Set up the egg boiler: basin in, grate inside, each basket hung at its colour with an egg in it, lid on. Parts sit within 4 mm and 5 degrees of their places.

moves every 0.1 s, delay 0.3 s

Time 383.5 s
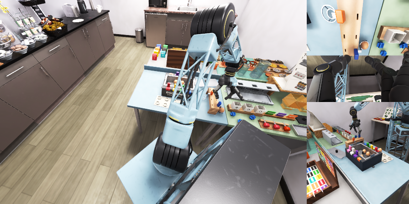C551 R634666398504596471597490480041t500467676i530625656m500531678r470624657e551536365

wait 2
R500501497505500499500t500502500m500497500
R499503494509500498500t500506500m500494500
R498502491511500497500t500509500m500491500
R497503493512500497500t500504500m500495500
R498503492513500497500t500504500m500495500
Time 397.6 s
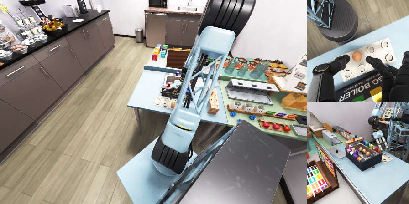C551 R544682405475594476424497565046t500464676i530625657m500534678r470623659e550525351

R500508500
R500517500
R501521500
R501521500
R500519500500500500500
R500516500
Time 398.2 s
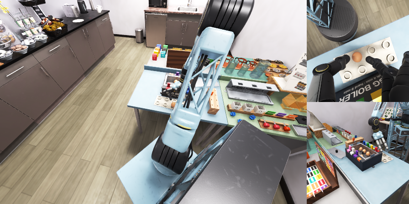C551 R544686405475594476424497565046t500464676i530625657m500534678r470623659e552528354

R500509500
hold
hold
hold
Rt500503500m500497500
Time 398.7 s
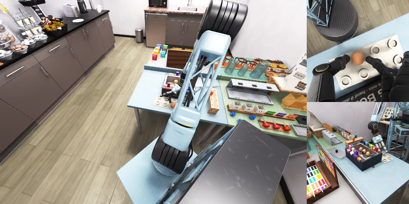C551 R544694405475594476424497565046t500464676i530625657m500534678r470623659e554532359

Rt500505500m500495500
hold
Rt500505500m500495500
Rt500505500m500495500
Rt500505500m500495500
Rt500502499i500499501m500496499r500501499
Rt500504498i500494505m500492497r500498501
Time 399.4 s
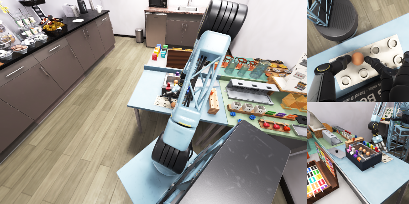C551 R544694405475594476424497565036t500469676i530625657m500529678r470623659e554532359

Rt500507498i500493506m500488496r500494505
Rt500507498i500493506r500491507
Rt500508498i500492506m500489497r500493505
Ri500492506r500495504
Ri500492506r500498501
